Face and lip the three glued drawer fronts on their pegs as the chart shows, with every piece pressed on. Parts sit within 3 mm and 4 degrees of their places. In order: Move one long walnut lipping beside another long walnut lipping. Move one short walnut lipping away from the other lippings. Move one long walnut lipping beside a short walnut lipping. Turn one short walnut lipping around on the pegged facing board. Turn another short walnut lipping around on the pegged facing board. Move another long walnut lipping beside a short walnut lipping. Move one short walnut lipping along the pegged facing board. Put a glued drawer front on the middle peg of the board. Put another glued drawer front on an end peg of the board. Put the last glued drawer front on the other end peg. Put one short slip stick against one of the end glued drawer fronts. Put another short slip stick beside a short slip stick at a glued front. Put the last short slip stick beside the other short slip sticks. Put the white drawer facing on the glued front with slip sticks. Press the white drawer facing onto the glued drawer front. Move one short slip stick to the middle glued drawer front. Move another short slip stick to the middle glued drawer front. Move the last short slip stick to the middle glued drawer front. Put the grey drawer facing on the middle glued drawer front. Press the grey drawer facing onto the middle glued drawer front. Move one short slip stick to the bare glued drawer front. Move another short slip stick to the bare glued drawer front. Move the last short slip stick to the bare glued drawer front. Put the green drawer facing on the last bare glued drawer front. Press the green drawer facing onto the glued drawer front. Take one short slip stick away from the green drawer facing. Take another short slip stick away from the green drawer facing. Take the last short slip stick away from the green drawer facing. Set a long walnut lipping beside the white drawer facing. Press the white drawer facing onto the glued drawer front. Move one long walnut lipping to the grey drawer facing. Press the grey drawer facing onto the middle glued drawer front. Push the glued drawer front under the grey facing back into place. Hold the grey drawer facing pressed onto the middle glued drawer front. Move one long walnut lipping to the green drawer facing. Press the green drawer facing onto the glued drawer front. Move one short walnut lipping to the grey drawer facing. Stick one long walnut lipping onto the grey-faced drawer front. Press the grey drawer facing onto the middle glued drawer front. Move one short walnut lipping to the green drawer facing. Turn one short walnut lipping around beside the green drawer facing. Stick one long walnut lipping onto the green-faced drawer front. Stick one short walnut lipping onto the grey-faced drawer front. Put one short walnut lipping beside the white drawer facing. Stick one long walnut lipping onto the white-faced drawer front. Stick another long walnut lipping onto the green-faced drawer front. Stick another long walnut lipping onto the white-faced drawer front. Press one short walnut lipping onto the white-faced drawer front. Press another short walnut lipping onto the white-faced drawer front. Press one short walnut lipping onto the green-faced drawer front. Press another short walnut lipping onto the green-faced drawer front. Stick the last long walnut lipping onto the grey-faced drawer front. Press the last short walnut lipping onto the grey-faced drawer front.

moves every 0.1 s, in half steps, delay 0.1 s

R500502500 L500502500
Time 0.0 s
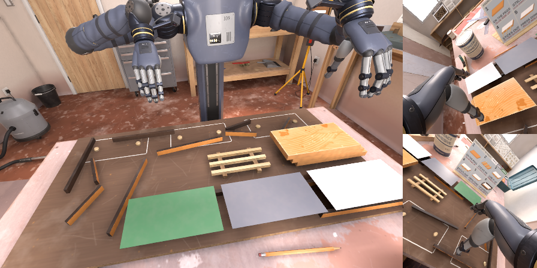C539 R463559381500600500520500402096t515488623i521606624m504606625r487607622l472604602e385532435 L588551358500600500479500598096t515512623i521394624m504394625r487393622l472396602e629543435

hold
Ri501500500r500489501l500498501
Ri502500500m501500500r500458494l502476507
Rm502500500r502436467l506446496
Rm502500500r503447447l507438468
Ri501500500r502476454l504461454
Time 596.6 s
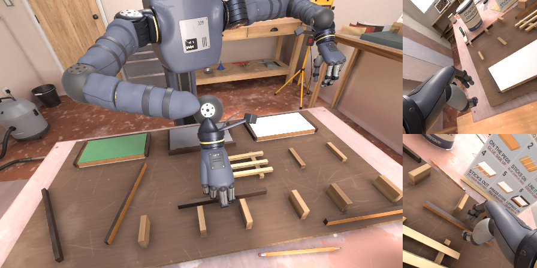C539 R508607318499600507515507401030t515525624i524569625m507569625r490540566l478539559e426542355 L612578420500600499478501598031t515476624i524430625m506430625r490460566l479461560e610526524

R500524500t500504500i500496500m500494500
R500516500498500501500t500504500i500496500m500495500
Ri500496500m500494500
Rt499504500i500496500m500494500
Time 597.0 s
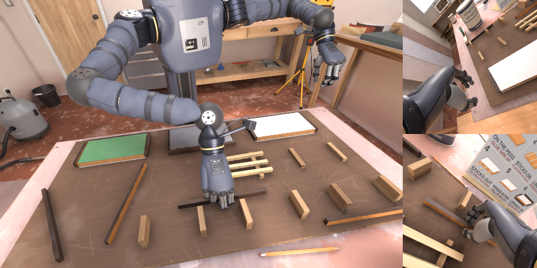C539 R508611318499600507515507401018t516530624i524564625m507562626r490540566l478539559e426545355 L612578420500600499478501598031t515476624i524430625m506430625r490460566l479461560e610526524

Rt499504500i500496500
Rt500504500i500496500
Rt500502500i500496500
Rt501507498i499498499m499495498r500500499
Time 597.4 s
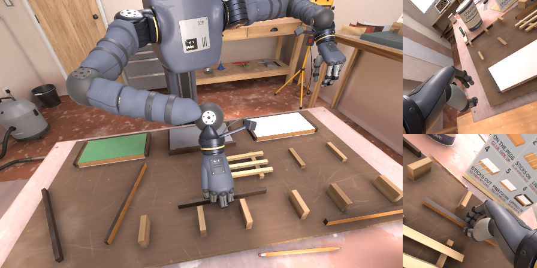C539 R508611318499600506515506401009t515534625i524559625m507557626r490540566l478539559e426545355 L612578420500600499478501598031t515476624i524430625m506430625r490460566l479461560e610526524

R500500500t501514495i499495498m499491496r500500497l501501498
R500486500t502519493i499494497m499489495l501501497
R504472503t501517493i499493497m499491495r500500497
R523468520t501518494i498491497m499489495r500500497l501500498
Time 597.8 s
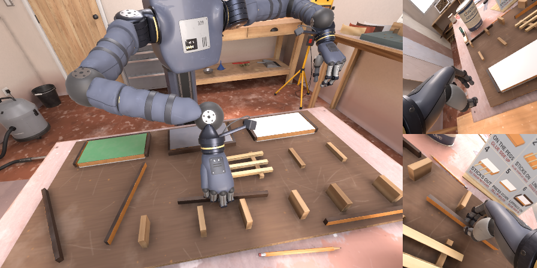C539 R508610318498600506515507401006t515536624i523558625m506556626r490540564l479539558e426544355 L612578420500600499478501598031t515476624i524430625m506430625r490460566l479461560e610526524

R545472538r500500497l500500498e537486493
R567480556t501518493m500489495r500500497l500500498e555488493
R578488564r500500497l500500498
R582496569t501516494i499492497m500490495l500501498
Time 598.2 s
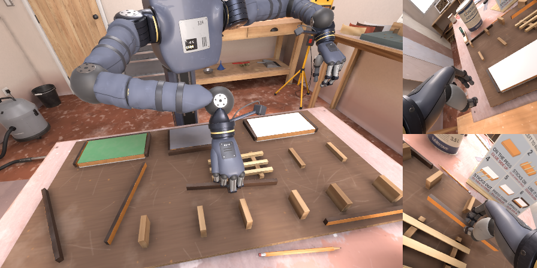C539 R516603326499600506515506401005t515537624i523557625m506555626r490540560l479540555e433542354 L612578420500600499478501598031t515476624i524430625m506430625r490460566l479461560e610526524

R581500570t500514495i500493498m499491496r500501498l500501498
R581502570t500513495i500494498r500501498l500501498e586504512
R582502569m499492496e588502517
R583502571t500512496i499495498r499501499l500501499e589504523
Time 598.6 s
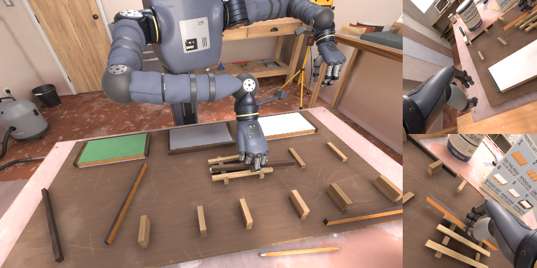C539 R534603341499600506515507401005t515536624i524557625m506556626r490541558l478541552e451544356 L612578420500600499478501598031t515476624i524430625m506430625r490460566l479461560e610526524

R582502572r499501499l500501499e587504529
R581502570e586502534
R581502570t500513495r500502499e589500541
R581506570
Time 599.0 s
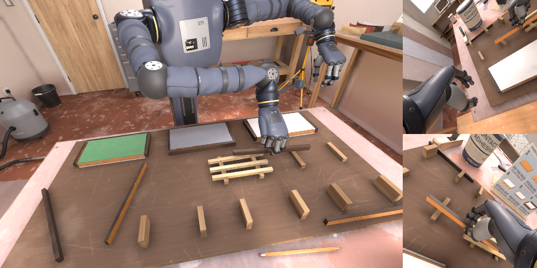C539 R552603356498600506515507401006t515536624i524557625m506555626r490542556l478542551e470545362 L612578420500600499478501598031t515476624i524430625m506430625r490460566l479461560e610526524

R580510568
R572520561t500515495i499494498m500491496
R558528550t500517494i499493497m500491495
R535534532m500490495
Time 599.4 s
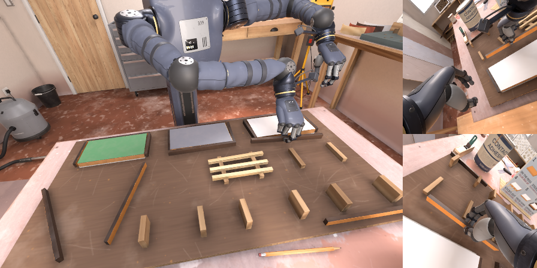C539 R569605371498600507515507401005t515536624i524557625m506555626r490543556l478542551e488547374 L612578420500600499478501598031t515476624i524430625m506430625r490460566l479461560e610526524

R516532514
R505522502
R500510500
hold
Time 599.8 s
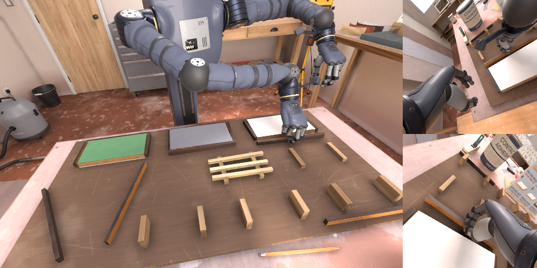C539 R575611375498600506515507401005t515536624i524556624m508555626r490543556l478542551e493551380 L612578420500600499478501598031t515476624i524430625m506430625r490460566l479461560e610526524

hold
R500502500
hold
Rt499512496i499496499m498493497
Rt500504499i500499500m499498499
Rt500499500i500501500m500501500
Rt500498500i500502500m501502500
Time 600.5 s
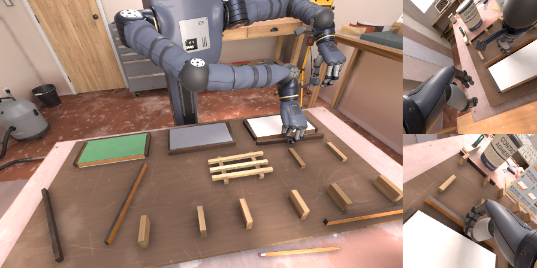C539 R575611375499600506515507401006t515536624i524557625m507556626r490543556l478542551e493551380 L612578420500600499478501598031t515476624i524430625m506430625r490460566l479461560e610526524

Rt500497500i500503500m501503500
Rt500496500i500504500m501504500
Rt500490500i500510500m500513499r500498504l500498504
Rt500491500r500499503l500499503
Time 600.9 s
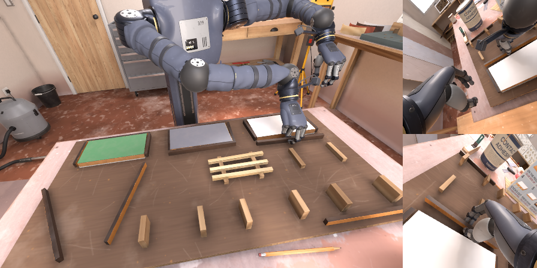C539 R575611375499600506515507401013t515532624i524560625m508559626r490543556l478542551e493551380 L612578420500600499478501598031t515476624i524430625m506430625r490460566l479461560e610526524

Rt500494500m499508499r500498507l501498506
Rm499502500r500499504l501500503
Rt500497501i500501501r500500504l500500503
R502502495503500501500r500500502l500500502
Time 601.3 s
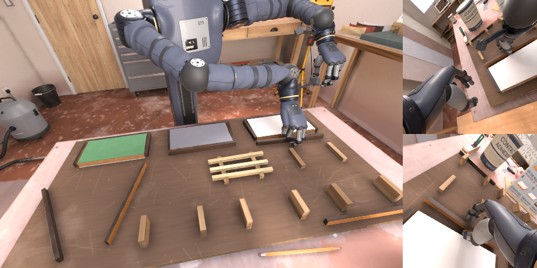C539 R575611375499600506515507401029t515526624i524569625m507570625r490541562l479540556e493551380 L612578420500600499478501598031t515476624i524430625m506430625r490460566l479461560e610526524

R501500488505500502500r500500502
R502498490512500501500r500500502
R501496493516500501500r500500502l500500501e498488492
R500496496516500501500r500499501
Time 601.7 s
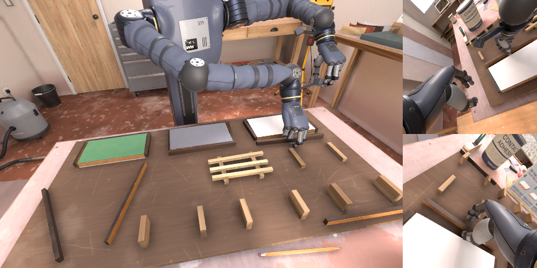C539 R575611374498599511515511402032t515523625i524569626m507570625r490541564l478540558e493550380 L612578420500600499478501598031t515476624i524430625m506430625r490460566l479461560e610526524

R499496498516500501500t500501500r500499501
R500498500514500502500
R500500500514500502500l501499501
R500502500512500503500
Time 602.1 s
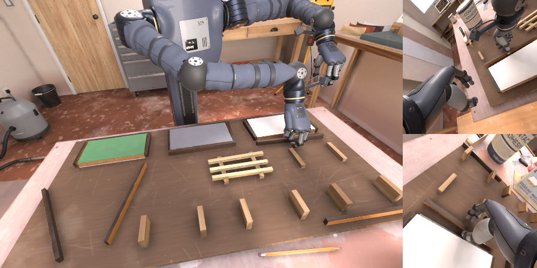C539 R575609374496597523515523404031t515524625i524569626m507570625r490540566l478540559e492549379 L612578420500600499478501598031t515476624i524430625m506430625r490460566l479461560e610526524

R498502501512500503500
R499502503512500501500
R500504504512500501500
R499504503512500501500
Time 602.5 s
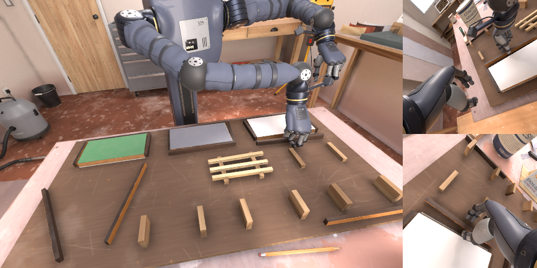C539 R575609375495595532514533407031t515524625i524569626m507570625r490540566l479539560e492550379 L612578420500600499478501598031t515476624i524430625m506430625r490460566l479461560e610526524

R499504503512500501500
R499502503510500502500
R501502506510500502500e504486500
R499502512
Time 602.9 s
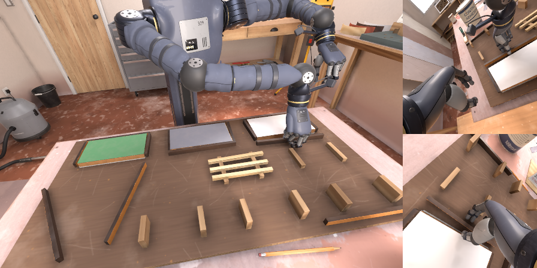C539 R575610375494591540514540410031t515524625i524569626m507570625r490540566l479539560e493550380 L612578420500600499478501598031t515476624i524430625m506430625r490460566l479461560e610526524

R496502515e502490495
R496504520e497492495
R497502521
R494502521
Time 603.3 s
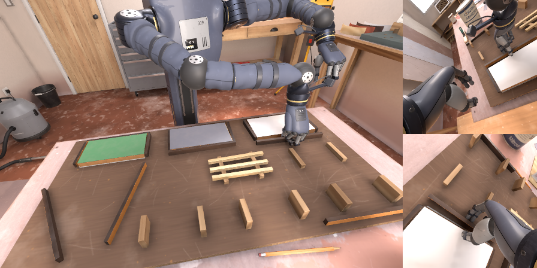C539 R574610379493590542514543411031t515524625i524569626m507570625r490540566l479539560e493548379 L612578420500600499478501598031t515476624i524430625m506430625r490460566l479461560e610526524

R496502520
R497502517
R498502514
R497502508
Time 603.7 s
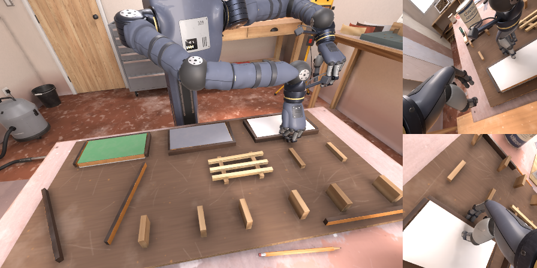C539 R574610383493591542514543411031t515524625i524570626m507570625r490540566l479539560e492549379 L612578420500600499478501598031t515476624i524430625m506430625r490460566l479461560e610526524

hold
R500504504i499498499m499499500
hold
Rm499498500
hold
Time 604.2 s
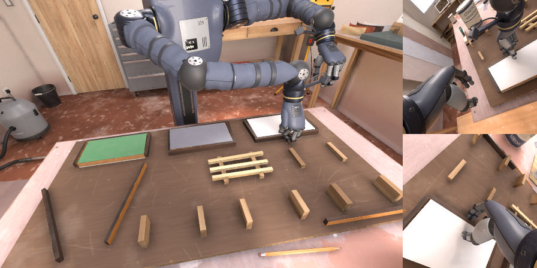C539 R573610384493591542514542410033t515524625i524571625m506571625r490540566l479539560e492549379 L612578420500600499478501598031t515476624i524430625m506430625r490460566l479461560e610526524

R499502503i500497500
R500502496m500497500
R501496488
R501480488i500497499
R501464493i500500499m501500500
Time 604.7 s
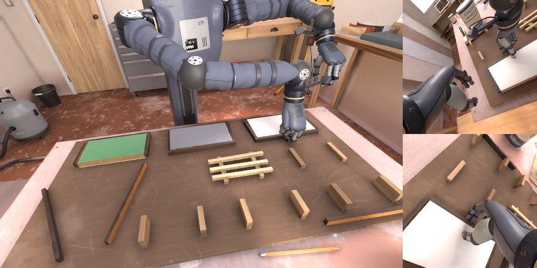C539 R574609382493590542514543411030t515524625i524569625m506569625r490540566l479539560e492549379 L612578420500600499478501598031t515476624i524430625m506430625r490460566l479461560e610526524

R501456497i500501500m501501500
R500458500
R500474500m500501500
hold
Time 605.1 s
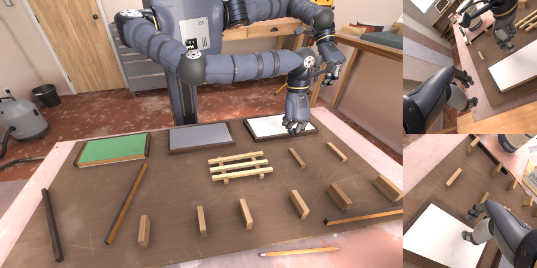C539 R574600382494591542514543411031t515524625i524569625m507569625r490540566l479539560e492545377 L612578420500600499478501598031t515476624i524430625m506430625r490460566l479461560e610526524

L499502498
hold
B500500499
B499500492
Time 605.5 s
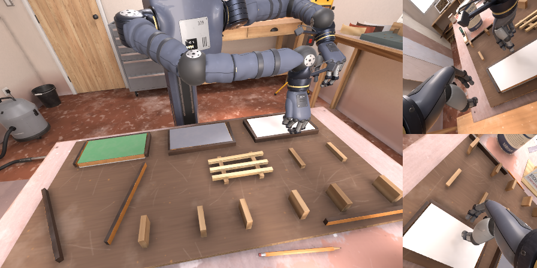C539 R574599382493590542514543411031t515524625i524569625m507570626r490540566l479539560e492544377 L612578420500600499478501598031t515476624i524430625m506430625r490460566l479461560e610526524

B497500478
R496502497 B495500462
R494502496500502500500 L496500497 B493500449
B492500439
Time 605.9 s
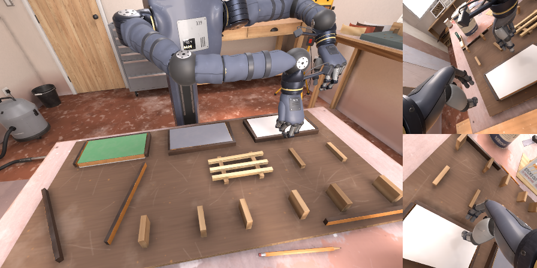C539 R565599376497590542506543410031t515524625i524569625m507570626r490540566l479539560e486544377 L606578410499600499486501599031t515476624i524430625m506430625r490460566l479461560e612526517

L496502497 B491501432
B490501429
B490501431
B492501437
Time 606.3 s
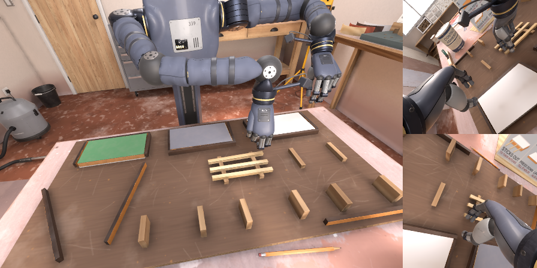C539 R540599363506590542487543410031t515524625i524569625m507570626r490540566l479539560e464544381 L588578389499600499507501600031t515476624i524430625m506430625r490460566l479461560e616525492

B493500446
B494500458
L503502501 B496500471
R503502501 L504502503 B498500486
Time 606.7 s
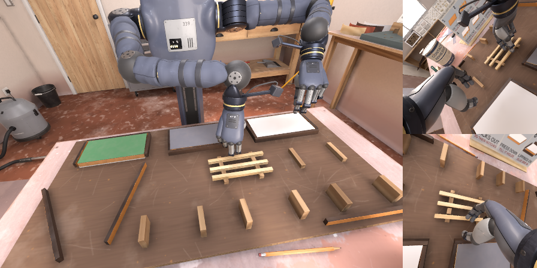C539 R520599358513590541473543414031t515524625i524569625m507570626r490540566l479539560e445544388 L571578375500600500523500597031t515476624i524430625m506430625r490460566l479461560e615525469

R504502500 L504502503
hold
hold
hold
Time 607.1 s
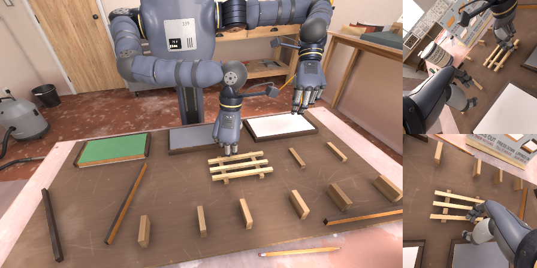C539 R520599358513590541472543414031t515524625i524569625m507570626r490540566l479539560e445544389 L571578375499600499523501597031t515476624i524430625m506430625r490460566l479461560e615526469

hold
R481498494498508501500e485488492
R462496485495518503500e466478485
R442494477493528504500e452480483
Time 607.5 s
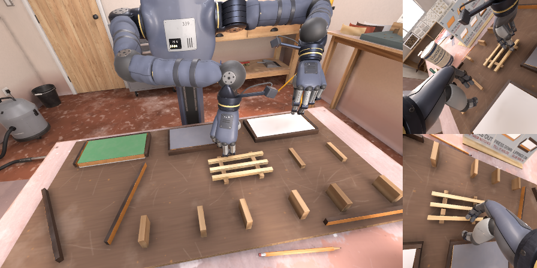C539 R517599357514591539469541415031t515524625i524569625m507570626r490540566l479539560e443543388 L571578375499600499523501597031t515476624i524430625m506430625r490460566l479461560e615526470

R431492472493534504500e446488486
R425490470493536504500e447492488
R425492470491536504500e453492490
R425496470492536506500e456494492
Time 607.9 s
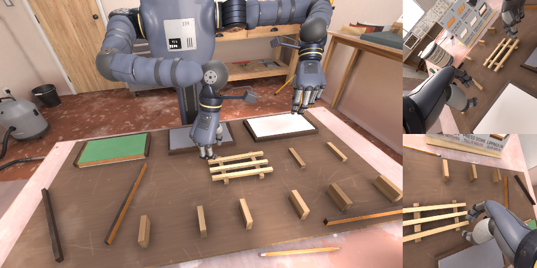C539 R503597350520594529447535423031t515524625i524569625m507570626r490540566l479539560e432541385 L570578375499600499523501597031t515476624i524430625m506430625r490460566l479461560e615526470

R427498469495538507500e460492495
R427500469495538507500
R425502470494536510500
R427504469495536509500
